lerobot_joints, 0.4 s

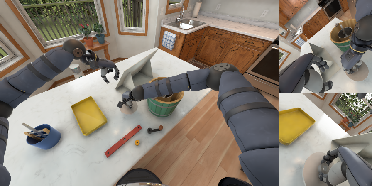R joints 89 15 -115 96 48 -44 68, 526 56 108, 0 -1 -100, 80 59 -1, 24, tips 15 26 124, 24 64 126, 6 65 125, -10 43 56, -22 42 51. L joints 76 45 -64 99 81 -70 1, 569 134 292, 0 0 -100, -64 77 0, 34, tips 15 -23 124, 23 -71 126, 6 -71 126, -10 -40 67, -22 -39 60. Torso joints 872. Base. Head -2 48. Camera 129 -3 662, 67 -2 -74, -4 -100 0
{"right_j1.pos": 88.7, "right_j2.pos": 14.7, "right_j3.pos": -115.0, "right_j4.pos": 95.7, "right_j5.pos": 48.0, "right_j6.pos": -44.2, "right_j7.pos": 68.5, "right_grip.pos": 25, "right_thumb_x.pos": 14.9, "right_thumb_y.pos": 25.8, "right_thumb_z.pos": 124.4, "right_index_x.pos": 24.5, "right_index_y.pos": 64.3, "right_index_z.pos": 125.6, "right_middle_x.pos": 5.9, "right_middle_y.pos": 64.9, "right_middle_z.pos": 125.2, "right_ring_x.pos": -10.0, "right_ring_y.pos": 42.6, "right_ring_z.pos": 55.9, "right_little_x.pos": -21.8, "right_little_y.pos": 41.5, "right_little_z.pos": 50.8, "left_j1.pos": 75.7, "left_j2.pos": 44.5, "left_j3.pos": -64.3, "left_j4.pos": 99.5, "left_j5.pos": 81.2, "left_j6.pos": -70.0, "left_j7.pos": 1.4, "left_grip.pos": 35, "left_thumb_x.pos": 15.1, "left_thumb_y.pos": -22.6, "left_thumb_z.pos": 124.4, "left_index_x.pos": 23.3, "left_index_y.pos": -71.5, "left_index_z.pos": 125.8, "left_middle_x.pos": 6.0, "left_middle_y.pos": -71.1, "left_middle_z.pos": 125.5, "left_ring_x.pos": -10.1, "left_ring_y.pos": -40.2, "left_ring_z.pos": 66.5, "left_little_x.pos": -21.7, "left_little_y.pos": -38.7, "left_little_z.pos": 60.0, "t1.pos": 872.2, "forward.pos": 0.0, "left.pos": 0.0, "turn_left.pos": 0.0, "pan.pos": -2.1, "tilt.pos": 48.0}

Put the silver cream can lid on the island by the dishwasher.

{"right_j1.pos": 78.7, "right_j2.pos": 9.8, "right_j3.pos": -116.2, "right_j4.pos": 87.1, "right_j5.pos": 38.1, "right_j6.pos": -43.1, "right_j7.pos": 73.6, "right_grip.pos": 10, "right_thumb_x.pos": 16.0, "right_thumb_y.pos": 39.8, "right_thumb_z.pos": 121.2, "right_index_x.pos": 23.1, "right_index_y.pos": 56.7, "right_index_z.pos": 123.5, "right_middle_x.pos": 5.8, "right_middle_y.pos": 58.3, "right_middle_z.pos": 122.5, "right_ring_x.pos": -10.5, "right_ring_y.pos": 42.1, "right_ring_z.pos": 56.5, "right_little_x.pos": -21.3, "right_little_y.pos": 41.1, "right_little_z.pos": 51.4, "left_j1.pos": 75.9, "left_j2.pos": 44.5, "left_j3.pos": -64.2, "left_j4.pos": 99.6, "left_j5.pos": 81.3, "left_j6.pos": -70.1, "left_j7.pos": 1.5, "left_grip.pos": 36, "left_thumb_x.pos": 15.2, "left_thumb_y.pos": -22.3, "left_thumb_z.pos": 124.5, "left_index_x.pos": 23.2, "left_index_y.pos": -71.6, "left_index_z.pos": 125.9, "left_middle_x.pos": 6.0, "left_middle_y.pos": -71.7, "left_middle_z.pos": 125.3, "left_ring_x.pos": -10.1, "left_ring_y.pos": -40.2, "left_ring_z.pos": 66.6, "left_little_x.pos": -21.1, "left_little_y.pos": -38.7, "left_little_z.pos": 59.4, "t1.pos": 872.1, "forward.pos": 0.0, "left.pos": 0.0, "turn_left.pos": 0.0, "pan.pos": -2.1, "tilt.pos": 48.0}
